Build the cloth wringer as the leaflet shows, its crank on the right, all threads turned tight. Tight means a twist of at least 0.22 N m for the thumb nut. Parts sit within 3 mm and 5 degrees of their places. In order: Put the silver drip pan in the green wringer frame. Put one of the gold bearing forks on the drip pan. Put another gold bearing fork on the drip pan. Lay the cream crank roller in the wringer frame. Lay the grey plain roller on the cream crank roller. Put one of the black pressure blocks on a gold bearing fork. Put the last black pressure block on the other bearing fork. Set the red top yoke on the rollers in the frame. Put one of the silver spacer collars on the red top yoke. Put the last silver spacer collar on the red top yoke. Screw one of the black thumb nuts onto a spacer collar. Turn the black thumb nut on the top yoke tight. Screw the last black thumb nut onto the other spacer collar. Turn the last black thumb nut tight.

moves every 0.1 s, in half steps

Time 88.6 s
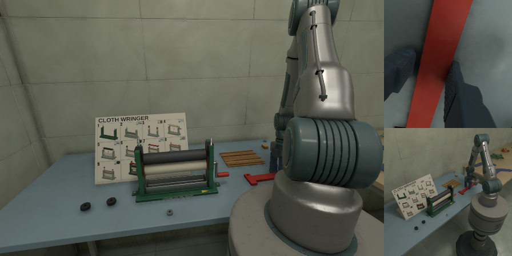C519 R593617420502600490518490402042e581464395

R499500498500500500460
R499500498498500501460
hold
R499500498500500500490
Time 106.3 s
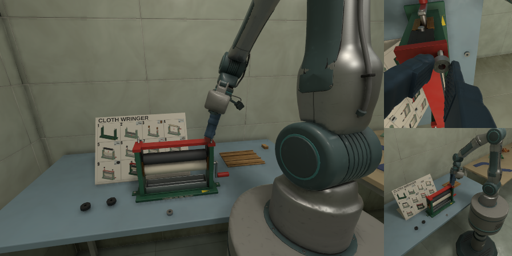C519 R511559402469594486478479405019e553436343

R501518497
R501518497
R501516497
hold
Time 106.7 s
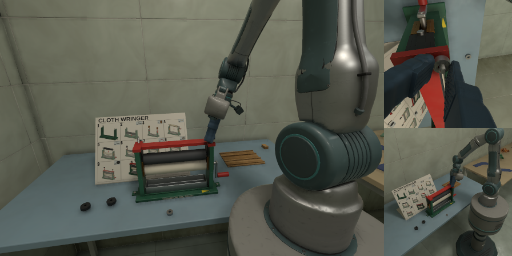C519 R511563402469594486478479405019e552437346

hold
R502498499
hold
R502498499500500500511
hold
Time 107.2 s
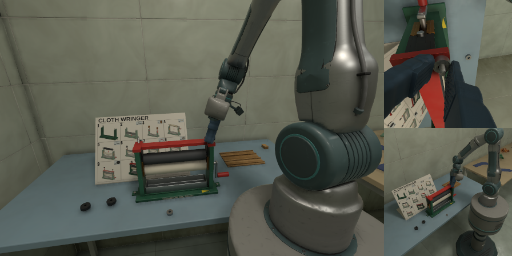C519 R511563402469594486478479405019e552437346

hold
hold
hold
hold
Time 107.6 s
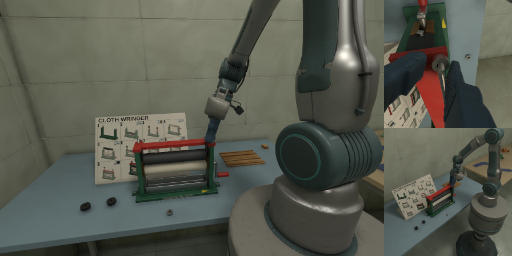C519 R511562402469594486478479405029e552437346

hold
hold
R500478496500500500517
R496452493
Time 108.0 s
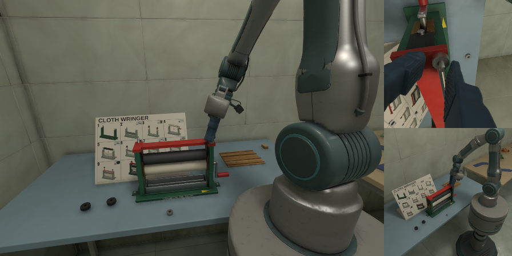C519 R511560402469594487478479405033e553436345

R484426479498502496500
R469422464497504495500
R448446449498506492500
R431480435498506492500
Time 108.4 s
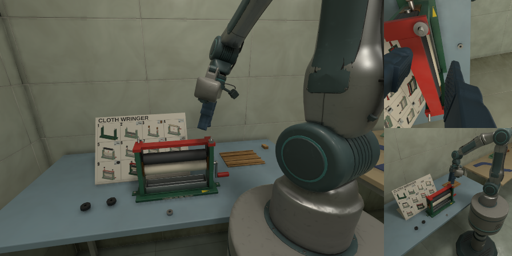C519 R505548396472595487474480406046e556435333

R421504429497506490500
R420514427496506493500
R422520426496506493500
R425526427496506493500
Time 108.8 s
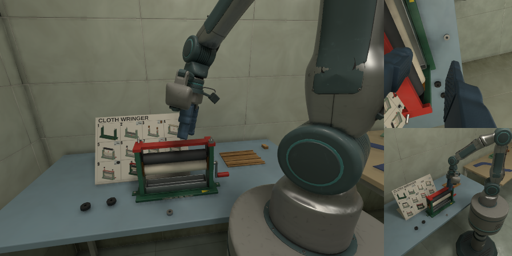C519 R487551380479597487468480407046e555435332

R430542433496506493500
R441562441496506493500
R462584459494506494500
R481598476495508496500
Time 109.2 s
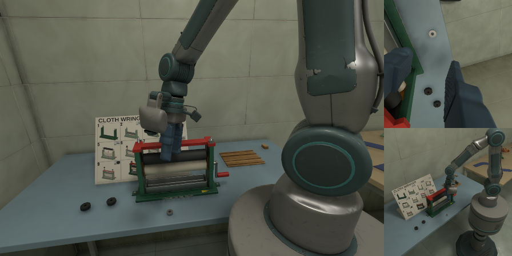C519 R476565370485598485463480409046e544436338

R494606489497508495500
R502608495498506492500
R504606498498506492500
R504600498499506494500
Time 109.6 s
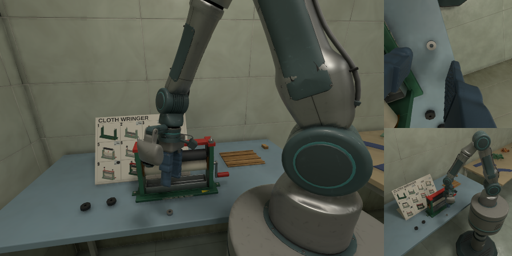C519 R475587369490598484458481411046e526443350

R505578497500506496500
R505554497499504498500
R504526498500502500500
R504508498
